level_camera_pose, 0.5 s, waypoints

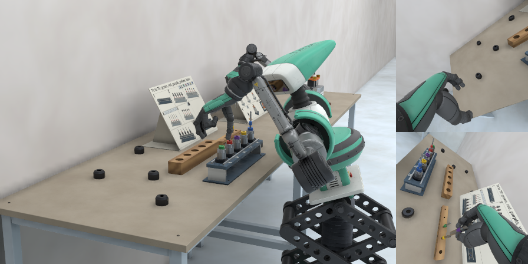R 177 467 2577, -1 100 1, -76 0 -65, 5, tips 15 35 124, 24 55 125, 6 55 125, -10 43 56, -22 42 51. L 52 415 1635, 0 100 1, 96 0 -29, 60, tips 15 -9 124, 24 -84 125, 7 -84 125, -10 -41 66, -22 -39 60. Base. Camera 1473, 0 24 97, 100 0 0
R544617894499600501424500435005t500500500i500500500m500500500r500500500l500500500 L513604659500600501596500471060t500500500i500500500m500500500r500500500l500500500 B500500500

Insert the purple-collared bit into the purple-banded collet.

R542608852499600501455500411000t501510497i499495498m500496498l501499501
